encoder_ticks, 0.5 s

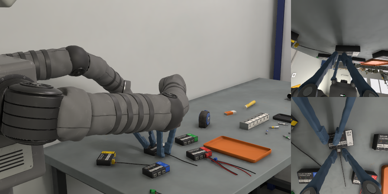R joints 77 7 -80 52 -128 99 -81, 655 -2 16, -1 17 -98, 100 7 0, 19. L joints 96 -19 138 56 58 108 8, 636 55 40, -12 -73 -67, 98 -18 2, 13. Camera -310 -927 577, 67 70 -26, 72 -69 -3
2922,2126,1142,2637,589,3174,1124,19,3143,1831,3619,2690,2711,3281,2143,13

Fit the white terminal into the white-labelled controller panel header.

2921,2122,1142,2631,589,3172,1122,0,3129,1832,3618,2689,2711,3269,2144,14
